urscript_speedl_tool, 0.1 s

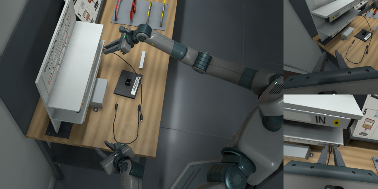R -117 1401 1102, -72 68 12, 15 0 99, 23. L -102 1345 531, -48 64 59, 77 0 63, 38. Base. Camera 2371, 4 86 51, 100 -5 0

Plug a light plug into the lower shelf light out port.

speedl(in_tool([0.000, 0.000, 0.000, 0.00, 0.00, 0.00]), a=5) # right
rq_move(167) # right
speedl(in_tool([0.000, 0.000, 0.000, 0.00, 0.00, 0.00]), a=5) # left
rq_move(179) # left
set_base([0.000, 0.000, 0.00])
